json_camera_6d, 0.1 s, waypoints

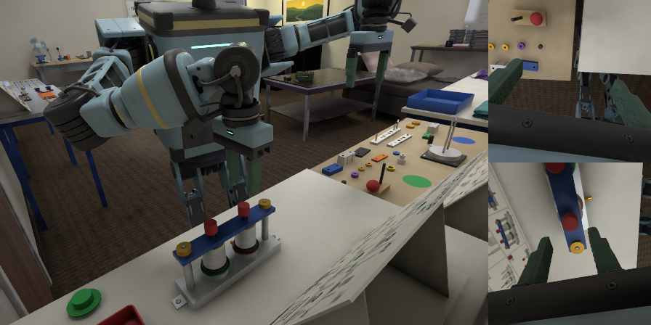R -1 37 527, 4 89 45, -65 -32 69, 45. L 331 -227 759, 4 89 45, -86 26 -44, 110. Base. Camera 462, -4 -89 -45
{"right": {"position": [-0.001, 0.037, 0.527], "rotation": [-0.758, 0.324, -0.566, -0.650, -0.318, 0.690], "gripper": 0.045}, "left": {"position": [0.331, -0.227, 0.759], "rotation": [0.510, 0.366, -0.779, -0.859, 0.258, -0.441], "gripper": 0.110}, "base": [0.000, 0.000, 0.000]}

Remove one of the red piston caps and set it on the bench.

{"right": {"position": [0.000, 0.048, 0.533], "rotation": [-0.764, 0.319, -0.560, -0.644, -0.318, 0.696], "gripper": 0.045}, "left": {"position": [0.331, -0.227, 0.758], "rotation": [0.510, 0.366, -0.779, -0.859, 0.258, -0.441], "gripper": 0.110}, "base": [0.000, -0.001, 0.000]}
